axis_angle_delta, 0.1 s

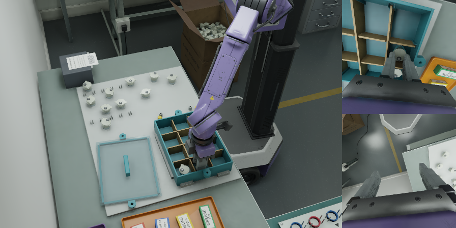R 330 -75 274, 0 0 -100, 0 100 0, 94. L 404 613 54, 0 0 -100, -12 99 0, 22. Base. Camera 646 1285 1036, -15 -67 -73, -98 20 1

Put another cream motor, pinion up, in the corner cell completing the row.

right position: 0.0 0.0 0.0
left position: 0.0 0.0 0.5; rotation: 0.74 -0.61 0.28 0.1
base: 0.0 0.0 0.0
